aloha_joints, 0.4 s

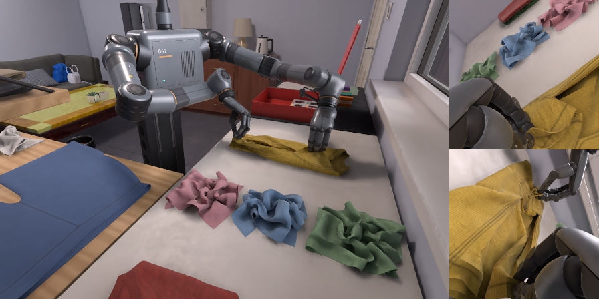R joints 62 31 -83 123 19 -105 70, 460 22 819, 19 -41 -89, 93 36 3, 0, tips 18 43 121, 24 58 125, 6 58 124, -13 52 121. L joints 58 42 -44 69 88 -66 -37, 696 156 815, -1 -1 -100, -44 90 0, 0, tips 18 -45 121, 25 -59 125, 6 -56 124, -13 -51 121. Torso joints 543. Base. Camera 1045 -570 1199, -66 59 -47, 67 74 0
[1.011, 0.736, -0.770, 1.209, 1.542, -1.159, -0.645, 0.00, 0.018, -0.045, 0.121, 0.025, -0.059, 0.125, 0.006, -0.056, 0.124, -0.013, -0.051, 0.121, 1.089, 0.548, -1.453, 2.150, 0.338, -1.826, 1.218, 0.00, 0.018, 0.043, 0.121, 0.024, 0.058, 0.125, 0.006, 0.058, 0.124, -0.013, 0.052, 0.121, 0.543, 0.000, 0.000, 0.000]

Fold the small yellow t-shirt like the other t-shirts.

[1.020, 0.717, -0.752, 1.124, 1.596, -1.209, -0.802, 0.00, 0.022, -0.071, 0.106, 0.023, -0.035, 0.114, 0.006, -0.046, 0.120, -0.013, -0.051, 0.121, 1.120, 0.455, -1.524, 2.079, 0.318, -1.885, 1.205, 0.00, 0.022, 0.071, 0.106, 0.022, 0.036, 0.115, 0.006, 0.047, 0.119, -0.013, 0.052, 0.121, 0.543, 0.000, 0.000, 0.000]
